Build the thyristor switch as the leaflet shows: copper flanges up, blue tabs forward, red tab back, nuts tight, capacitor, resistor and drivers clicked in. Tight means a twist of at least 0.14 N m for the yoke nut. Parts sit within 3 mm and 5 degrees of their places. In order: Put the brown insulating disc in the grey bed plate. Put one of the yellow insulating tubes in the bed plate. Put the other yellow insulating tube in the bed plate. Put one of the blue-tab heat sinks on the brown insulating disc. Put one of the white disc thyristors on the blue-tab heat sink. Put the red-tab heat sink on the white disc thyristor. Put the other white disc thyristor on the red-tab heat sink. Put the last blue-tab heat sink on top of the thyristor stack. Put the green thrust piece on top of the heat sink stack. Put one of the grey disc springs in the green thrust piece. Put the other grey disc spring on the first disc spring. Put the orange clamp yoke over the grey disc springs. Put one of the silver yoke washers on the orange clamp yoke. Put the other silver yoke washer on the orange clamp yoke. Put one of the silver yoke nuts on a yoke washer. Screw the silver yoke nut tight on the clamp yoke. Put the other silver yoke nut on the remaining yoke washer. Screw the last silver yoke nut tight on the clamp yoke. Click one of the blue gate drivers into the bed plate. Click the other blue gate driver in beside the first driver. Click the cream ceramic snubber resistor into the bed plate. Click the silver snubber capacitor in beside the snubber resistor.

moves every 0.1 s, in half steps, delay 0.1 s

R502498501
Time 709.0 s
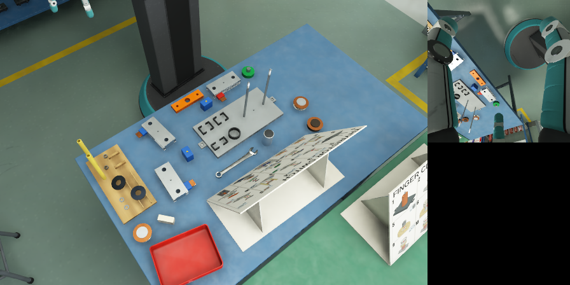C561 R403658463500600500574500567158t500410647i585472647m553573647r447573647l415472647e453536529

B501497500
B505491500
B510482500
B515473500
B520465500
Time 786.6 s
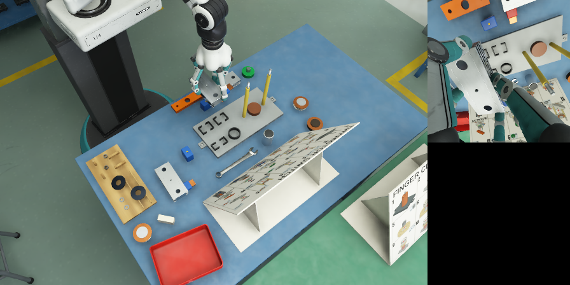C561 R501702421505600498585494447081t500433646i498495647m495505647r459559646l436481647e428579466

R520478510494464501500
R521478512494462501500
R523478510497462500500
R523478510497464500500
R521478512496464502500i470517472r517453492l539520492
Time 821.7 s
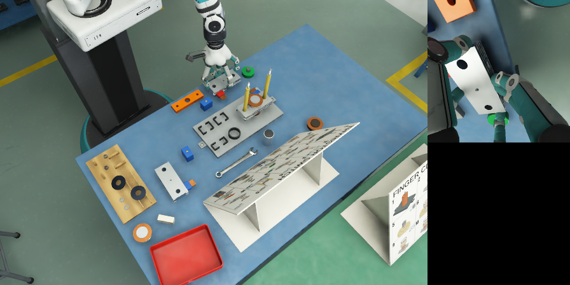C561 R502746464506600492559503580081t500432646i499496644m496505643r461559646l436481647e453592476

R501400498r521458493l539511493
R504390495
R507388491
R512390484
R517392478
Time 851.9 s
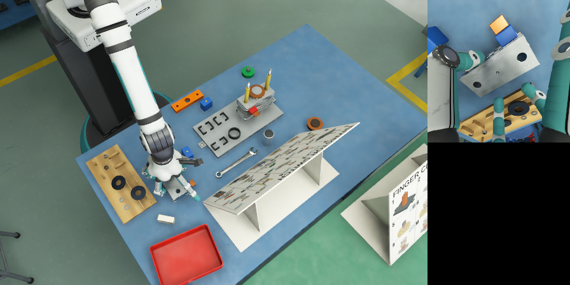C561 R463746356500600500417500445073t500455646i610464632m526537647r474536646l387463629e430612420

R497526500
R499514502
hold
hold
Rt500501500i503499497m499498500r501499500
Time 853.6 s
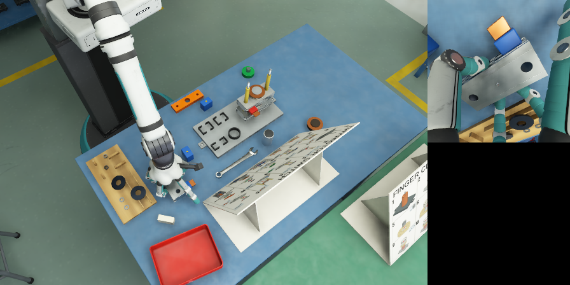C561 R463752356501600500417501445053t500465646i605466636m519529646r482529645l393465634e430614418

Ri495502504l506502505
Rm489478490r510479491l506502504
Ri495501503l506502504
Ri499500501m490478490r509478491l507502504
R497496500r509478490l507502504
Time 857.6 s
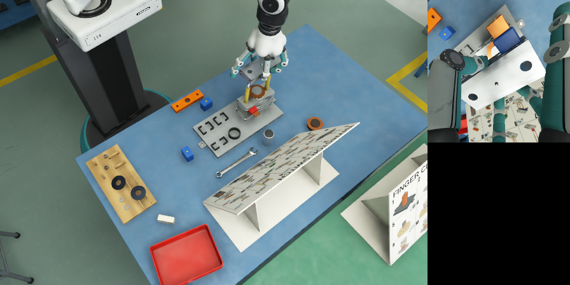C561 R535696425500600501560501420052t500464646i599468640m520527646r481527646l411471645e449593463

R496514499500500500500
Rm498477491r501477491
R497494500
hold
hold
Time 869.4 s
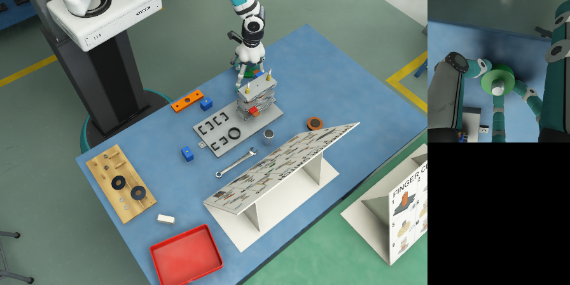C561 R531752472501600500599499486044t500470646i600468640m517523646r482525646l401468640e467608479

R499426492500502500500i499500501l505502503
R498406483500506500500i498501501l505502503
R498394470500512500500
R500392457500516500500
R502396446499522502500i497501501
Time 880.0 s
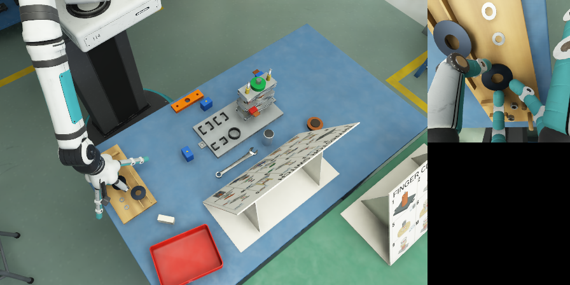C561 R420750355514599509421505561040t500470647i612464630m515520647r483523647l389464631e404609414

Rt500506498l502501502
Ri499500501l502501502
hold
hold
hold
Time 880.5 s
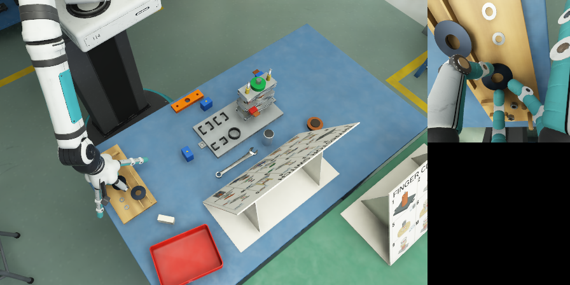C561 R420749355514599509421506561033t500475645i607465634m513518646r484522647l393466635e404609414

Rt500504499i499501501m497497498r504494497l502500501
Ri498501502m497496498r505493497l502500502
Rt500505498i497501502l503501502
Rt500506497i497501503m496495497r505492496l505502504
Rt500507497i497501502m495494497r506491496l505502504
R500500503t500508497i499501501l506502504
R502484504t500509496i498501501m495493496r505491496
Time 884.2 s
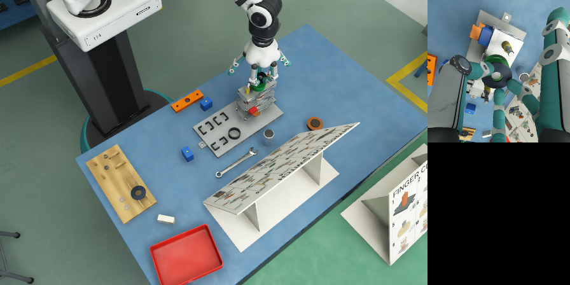C561 R534704426507600501512500401030t500475646i595469643m512517645r487520646l411471645e448592462

R497498500
Rt500506497
hold
R498498499499500502500
R500498497497500508500
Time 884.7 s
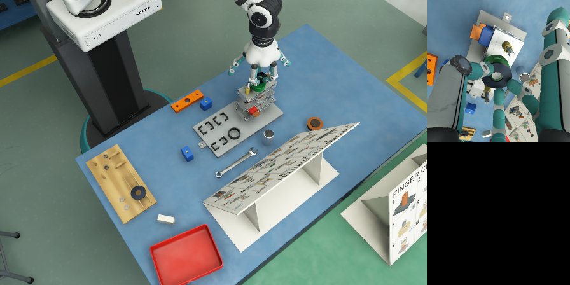C561 R535705426507600501512500401030t500475646i595469643m512517645r486520646l411471646e449592462

R500500497497500510500
R498504499498502506500
R496506499
R494506501
R496506499
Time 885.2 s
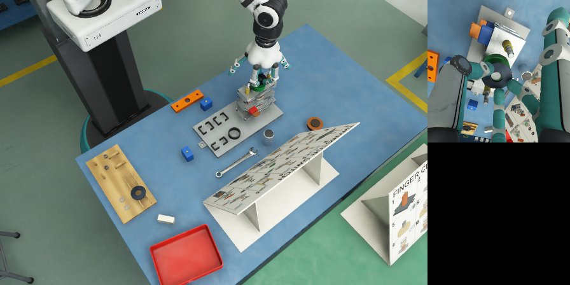C561 R535706425502600499511499401030t500475646i595469643m512517645r486520646l411471646e451594462

R497508500
R497508500
R497506500
R497506500
R497506500
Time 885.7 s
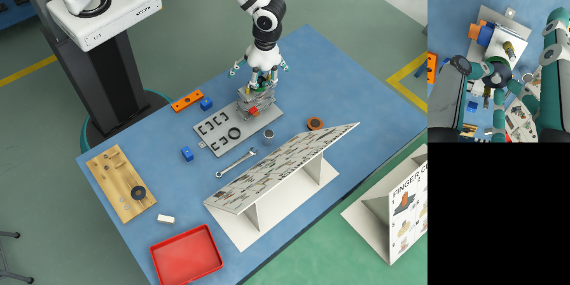C561 R535709425502600499511499401030t500475646i595469643m512517645r486520646l411471646e452595462

R497504500
hold
hold
Rt500504498i503499498m499498499r502496498l498499498
Rt500499499i510497493m502503500r499501499l488496493
Rt500494501i516495488m506508501r495506500l483494489
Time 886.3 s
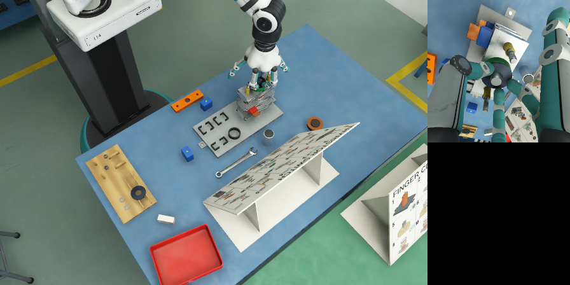C561 R535710425502600499511499401030t500475646i594469644m512517645r486520646l411471645e452596461

Rt500492501m508510501r494507500l483495489
Ri510497492m506508501l488496491
Rl492497493
Ri504499496l494498495
hold
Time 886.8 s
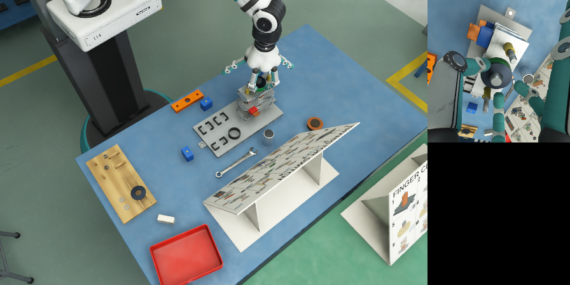C561 R535710425502600499511499401050t500467646i609465633m519526646r481527646l390464631e452596461

hold
Ri504499496
Ri504499496
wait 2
R496476499t500501500m499499500
R494452498t500505499i502499498m498497499r502497499l502501502
R484432488500498500500t500501500i504499497m499500500r500500501l499500500
R468430476t500499500i502499498m500501500
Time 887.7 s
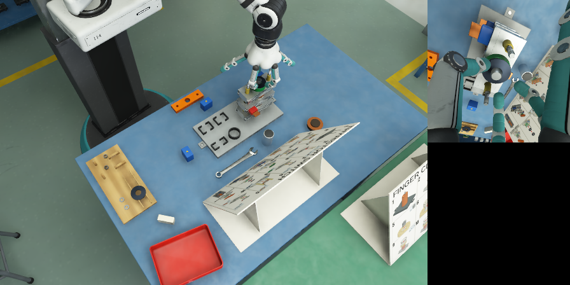C561 R534705425502600499511499401048t500468646i609465633m519526646r481526646l388463629e450594462

R446448458i504499496
R427474444500498500500i502499498
R414502431
R408524426500498503500
R408538426500496503500
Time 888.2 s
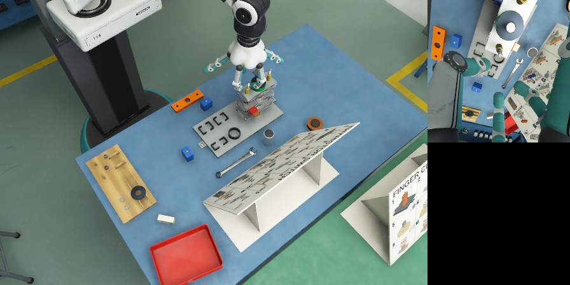C561 R519695412502600499513499401049t500467646i613463629m519527646r481527647l388464630e439586460

R411544429
R413546430500498500500
R411548429499498502500
R410548430499498502500
R410548430499498502500
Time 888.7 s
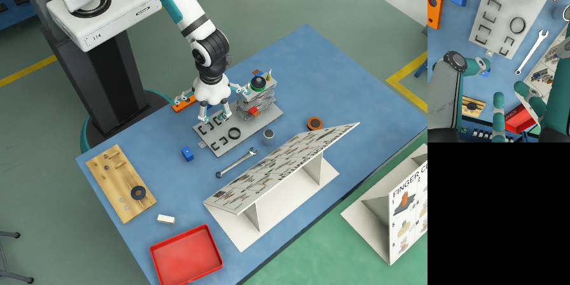C561 R495707392501600500515500401049t500467646i613463629m519527646r480527647l388464630e433587450

R411548429499496502500
R413548430
R413548430500498500500
R413548430500498500500
R411548429499498502500
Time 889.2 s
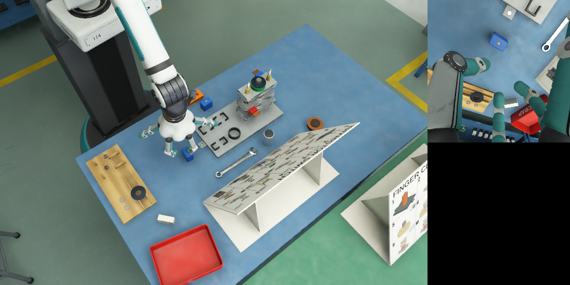C561 R468723371501600501518501402049t500467646i613463629m519527646r480527647l388464630e426594434

R413546430497498500500
R415546434497498500500
R421544436499498502500
R432540445499498502500
R443534456499498502500
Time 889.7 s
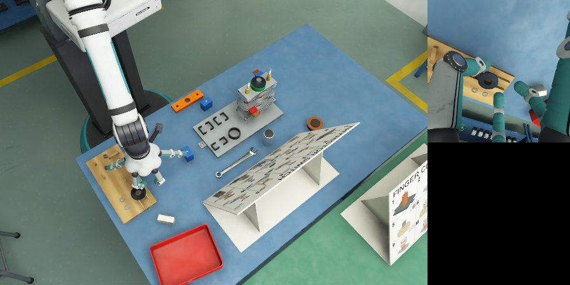C561 R445736352500600501520501402049t500467646i613463629m519527646r480527647l388464630e418604420

R462528473
R480522487
R492512494
hold
hold
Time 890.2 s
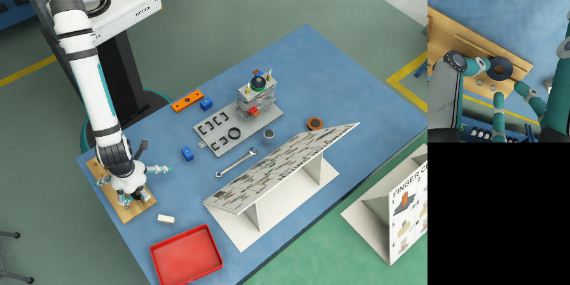C561 R438742346500600500521500402049t500467646i613463629m519527646r480527647l388464630e416609416

hold
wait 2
R500500503
R502500504
hold
hold
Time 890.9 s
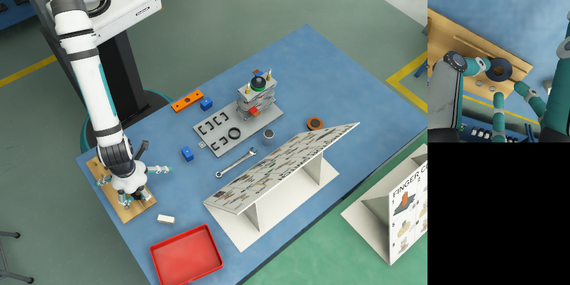C561 R438743346500600500521500402049t500467646i613463629m519527646r480527647l388464630e417609416

hold
R497510500
R496522502498498499500
R498526503
R499518502
R500510500
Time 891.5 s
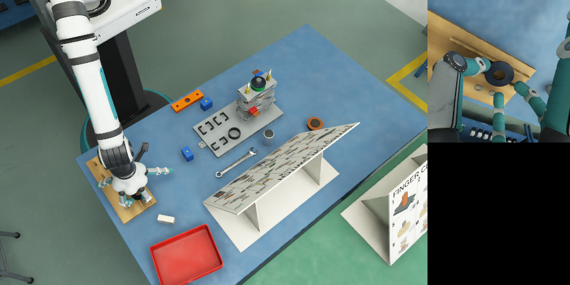C561 R438747346500600500522500402049t500467646i613463629m519527646r480527647l388464630e417611415

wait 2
Rt500501500m500499500r502498499
Rt500504500m498497500r504495499
hold
Rt500504500m498497500r503496500
Rt500504500m498497500r502497500
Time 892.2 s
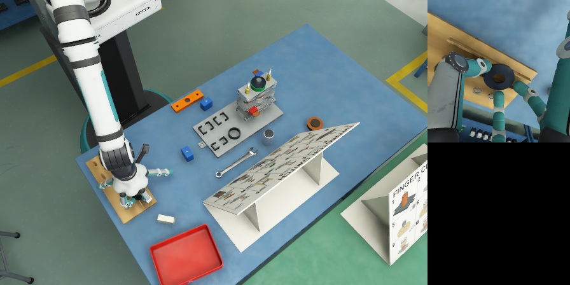C561 R438748346500600500522500402043t500470646i613463629m518525646r483523646l388464630e417612414

Rt500504500m498497500r502497500
Rt500504500m498496500r503496500
Rt500501499m499499499r501499499
Rt500505498i498501502m497497498r502496498l501500501
Ri496501503l502501502
Rt500505498i496501504m497496498r503496498l503501503
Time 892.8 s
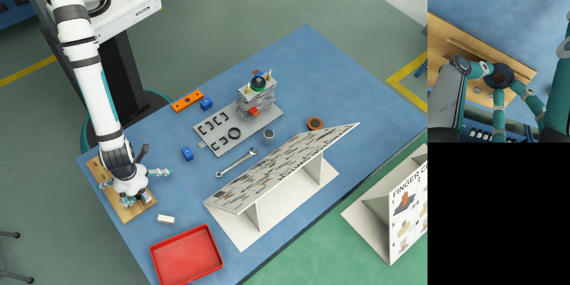C561 R438748346500600499522499402034t500475646i612464630m515521646r486520646l389464631e417612414

Rt500504499i495502504r503496499l504501503
Rt500504499i494502505m497496499l504501503
Rt500505498i494502505m497495498r504496498l504501503
Rt500506497i494502505m496495498r504495497l506502505
R499498504i494502504m496494497l506502505
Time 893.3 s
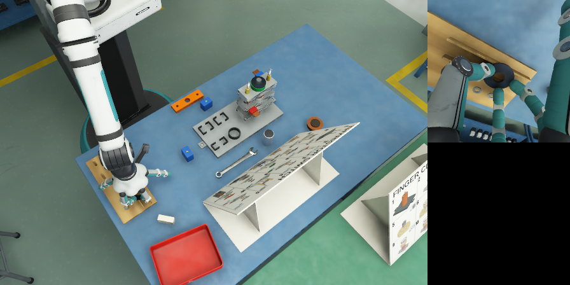C561 R438748346500600499522499402031t500477645i604466637m515520646r486518646l395466636e417612415

R499484504t500507497i496501503m495494497r505494497l506502504
R505466506501498498500t500508496i497501502m495493496r505493496l502501501
R524454521501494498500t500509496i496501503l501500500
R543450539500488500500i497501502r506493496l504501502
R560446554499482502500l506502504
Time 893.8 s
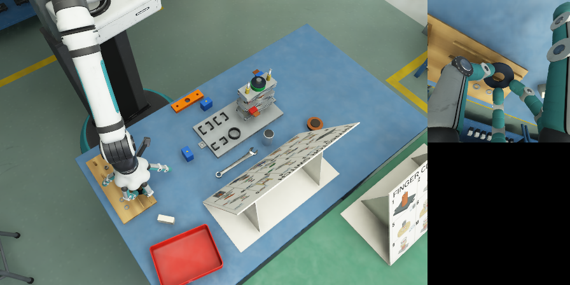C561 R443739351501600500526500404031t500477646i598468641m514520646r486518646l401468640e419605420

R572442563500478500500i500500499l507502504
R580440567500478500500i499500500l506502503
R580440567500478500500i498501501l503501502
R579440568501478498500i495502503l503501501
R579440568503476500500
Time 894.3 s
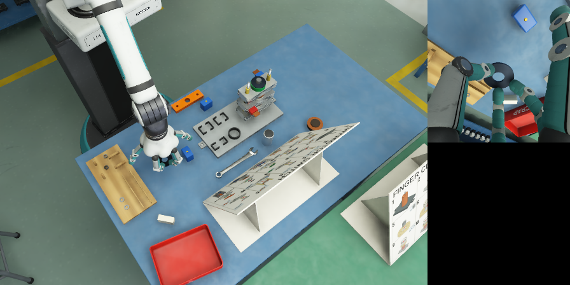C561 R465723369501600499546499411031t500477646i595469643m514520645r486518646l408470644e425593435

R579440568502476501500
R579440568500478500500l501501501
R577440567501478498500
R578440566501478498500
R578440566501478498500
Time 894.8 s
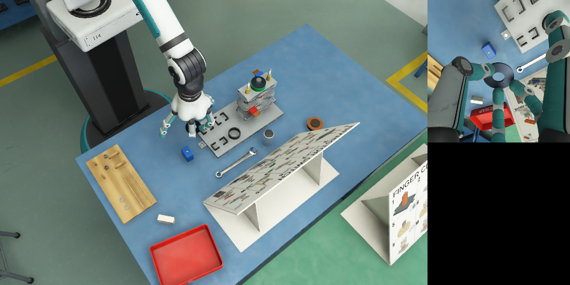C561 R487707387500600499565499424031t500477646i592470644m514520645r486518646l410471645e430586449

R577440567500476500500
R577442567500476500500
R580444567501478498500
R580450570501476498500
R582456571500476500500
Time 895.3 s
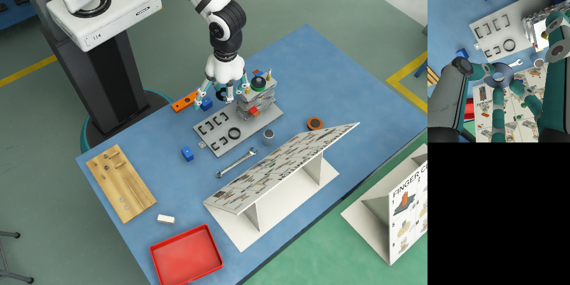C561 R510692406501600499580499440031t500477646i592470644m514520645r486518646l410471646e434584459

R583470572500476500500
R582486571501476498500
R571514562501478498500
R556538548500482500500
R535556530500490500500
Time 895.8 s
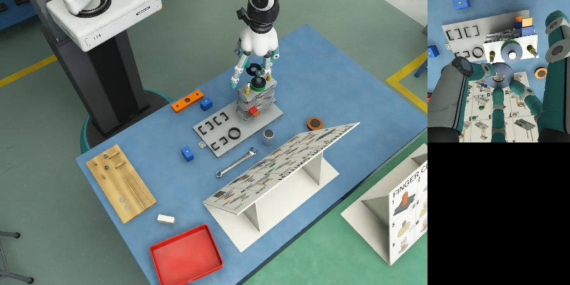C561 R531692424500600498591499458031t500477646i592470644m514520645r486518646l410471646e446590463

R518560516501494498500
R507550508
R499534504
R496516502
hold
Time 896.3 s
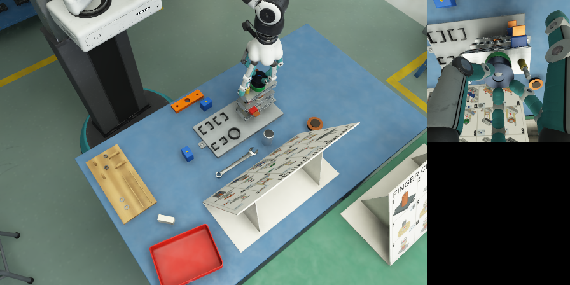C561 R534704426500600499592499461031t500477646i592470644m514520645r486518646l411471646e451594463

hold
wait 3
R496498499
R494498498
hold
hold
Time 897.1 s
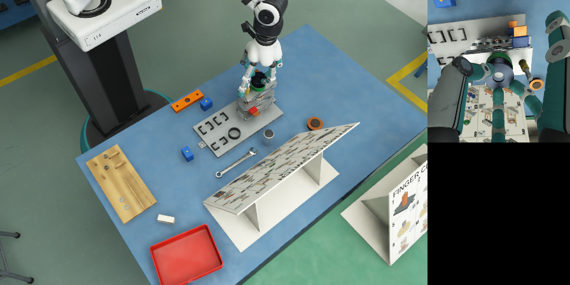C561 R534704426501600499592499461031t500477646i592470644m514520645r486518646l411471646e451594462

hold
R499498502
R500498500499500502500
R500500500
R500504500
R497506500
R497506500
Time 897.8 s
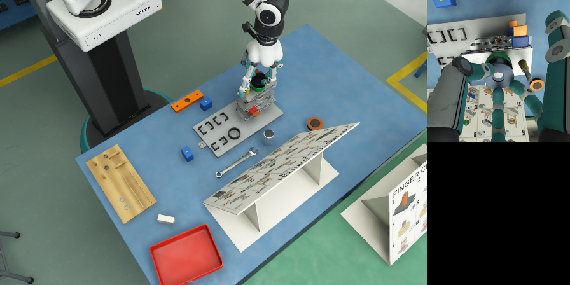C561 R535706426500600499592500461031t500477646i592470644m514520645r486518646l411471646e452595462

R497506500
R497506500
R497506500
R497506500
R497504500
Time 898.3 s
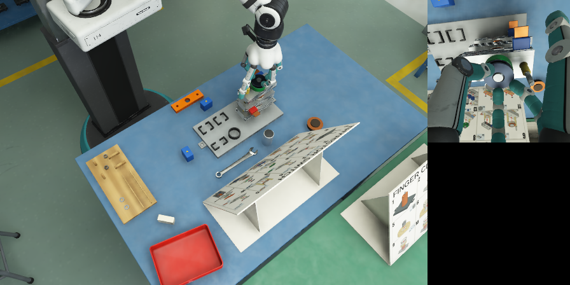C561 R535708426500600498592500461031t500477646i592470644m514520645r486518646l411471646e452596462

R497502500
hold
hold
hold
Rt500507496i501499499m496494497r505495496l498499498
Rt500500498i510497494m500499499r501501498l489496494
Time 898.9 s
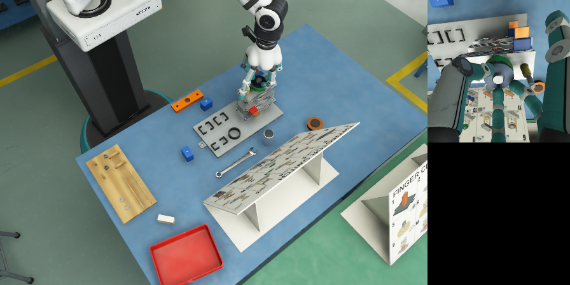C561 R535709426500600498592500461031t500477646i592470644m514520645r486518646l411471646e453596462

Rt500493500i513496492m504505500r496507500l485495491
Rt500490501i517494488m505507501r494509501l481493487
Rt500490502i514495489m505507502r494509502l486495489
Rt500495501i508497493r497505501l492497493
Ri504499496l496499496
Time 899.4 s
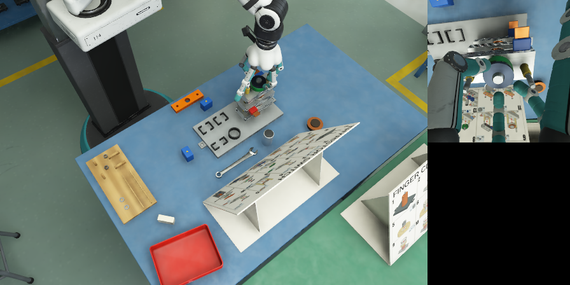C561 R535709426500600499592500461050t500467646i611464631m519526647r481527646l389464631e453596462

hold
Ri503499497
Ri502499498
hold
Ri503499497
hold
R497488500
R497474500i503499497
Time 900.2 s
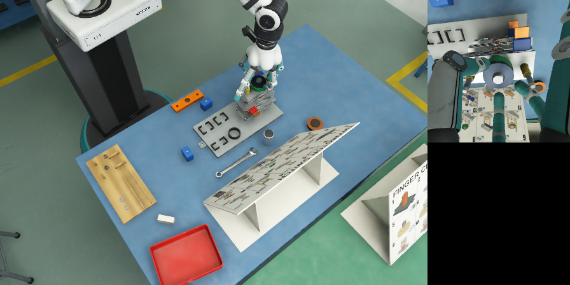C561 R535709426500600499592500461051t500466646i611464631m520527647r481527646l388464629e452596462

R496464499
R496460499
R497470500
R497486500
hold
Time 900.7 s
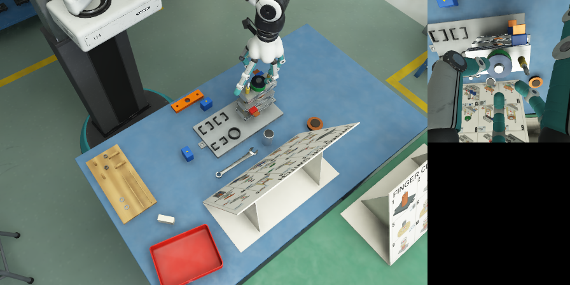C561 R534701426500600498592500461051t500466646i611464631m520527647r481527646l388464629e450593463

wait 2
Rt500497501m501502500r498502501
Rt500484505m509513504r490513505
Rt500464505m519527504r479528505
Rt500454500m528539500r471539500
Rt500461496m523531497r477531496
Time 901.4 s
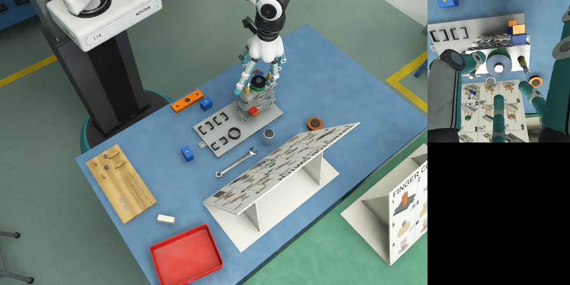C561 R534701426500600499592500461095t500442652i611464631m532544651r468545652l388464629e450593463

Rt500477495m517523495r484522494
Rt500488497
hold
hold
hold
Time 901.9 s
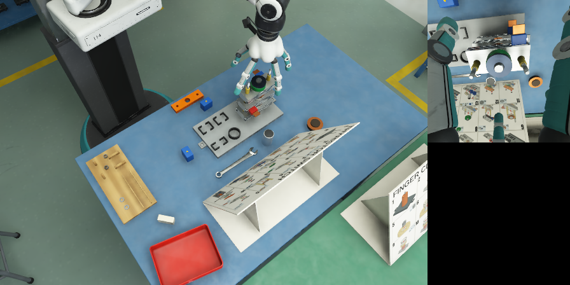C561 R534701426500600499592500461158t500409647i611464631m553573647r447573646l388464629e450593463

R490482503500494500500t500508500i501500499m498497500r503497500
R484468505500488500500t500512500m496494500r505494500
R467474510500476500500t500512500m494492500r506491500
R449492516500464503500t500509500m494492500r506491500
R434510520502452501500t500507500m494492500r506491500
